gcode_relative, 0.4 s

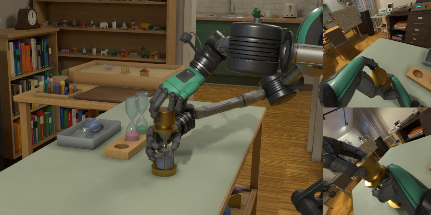R 493 -108 83, -20 95 -22, 98 22 4, 17, tips 15 31 122, 21 79 126, 6 49 126, -13 64 121, -28 78 109. L 499 -137 165, 25 -27 -93, -74 -67 0, 50, tips 14 -14 124, 24 -78 125, 6 -79 125, -10 -43 56, -22 -41 51. Base. Camera 522 1044 477, -1 -97 -24, -100 1 1

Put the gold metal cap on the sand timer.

T1 G91 G1 X0.0 Y0.0 Z0.0 A0.0 B0.0 C0.0 S2.2
T2 G91 G1 X0.2 Y0.3 Z-1.4 A0.5 B0.1 C0.1 S34.6
